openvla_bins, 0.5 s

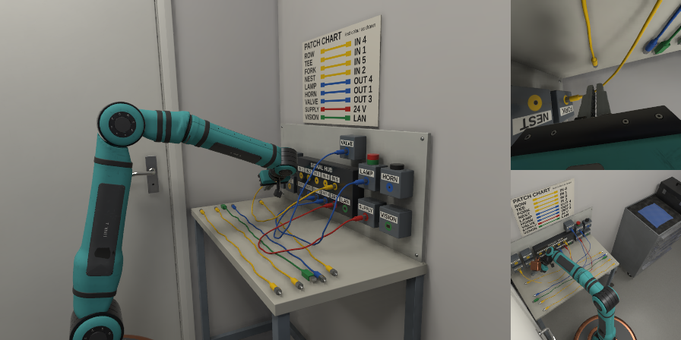R 46 69 1421, -26 44 86, -94 9 -33, 5. Camera 406, -3 -98 -18

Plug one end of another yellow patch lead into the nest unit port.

127 135 130 128 124 127 17
